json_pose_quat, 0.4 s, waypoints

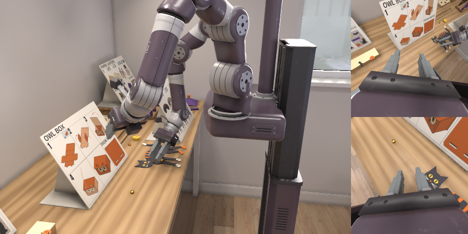R 362 -50 868, 37 64 -68, 87 -50 0, 33. L 371 327 1133, 54 -51 -67, -69 -72 0, 50. Base. Camera 52 1136 1478, 17 -93 -33, -98 -18 0
{"right": {"position": [0.362, -0.050, 0.868], "rotation": [0.199, -0.793, -0.458, -0.349], "gripper": 0.033}, "left": {"position": [0.371, 0.327, 1.133], "rotation": [0.153, 0.849, -0.339, 0.376], "gripper": 0.050}, "base": [0.000, 0.000, 0.000]}

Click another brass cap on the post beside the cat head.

{"right": {"position": [0.388, 0.104, 0.851], "rotation": [0.214, -0.783, -0.451, -0.370]}, "left": {"position": [0.371, 0.328, 1.133]}}
